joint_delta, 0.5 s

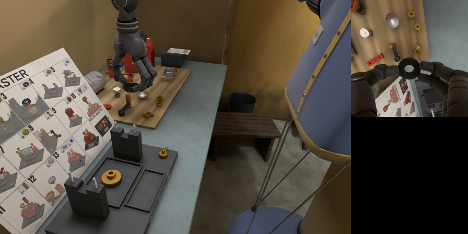R joints 117 20 -115 112 -67 18 22, 678 -17 938, 0 -1 -100, -93 38 -1, 43, tips 0 -35 159, 15 30 161, -15 30 160. Torso joints 607. Camera 420 673 1293, 13 -83 -55, -98 -18 3

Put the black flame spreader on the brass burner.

R499397539448503531501485t500506497i500496498m500495498 T501
